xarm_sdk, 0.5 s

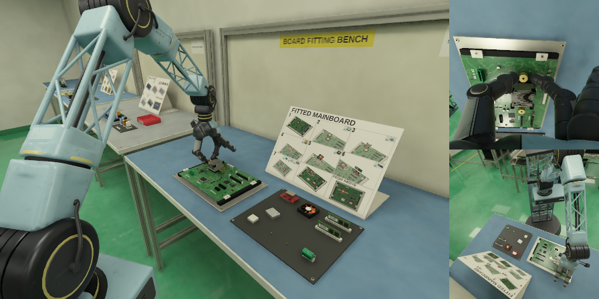R 785 12 56, 0 0 -100, 85 -53 0, 21, tips 0 -22 175, 30 125 157, 0 23 178, -30 123 158. Base. Camera -105 -378 527, 86 30 -41, 31 -95 -5
arm.set_servo_cartesian([785.5, 12.2, 56.3, 179.9, -0.1, 57.7])
arm.set_gripper_position(120)
arm.move_thumb(0.0, -21.7, 175.1)
arm.move_index(30.3, 124.5, 157.2)
arm.move_middle(0.0, 23.1, 177.8)
arm.move_ring(-30.3, 123.3, 158.3)
base.move(0.0, 0.0, 0.0)

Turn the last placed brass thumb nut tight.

arm.set_servo_cartesian([774.7, 24.2, 55.8, 180.0, -0.1, 57.7])
arm.set_gripper_position(81)
arm.move_thumb(0.0, -25.3, 175.9)
arm.move_index(30.3, 124.1, 157.4)
arm.move_middle(0.0, 22.5, 178.2)
arm.move_ring(-30.3, 125.5, 156.4)
base.move(-0.1, 0.0, 0.0)
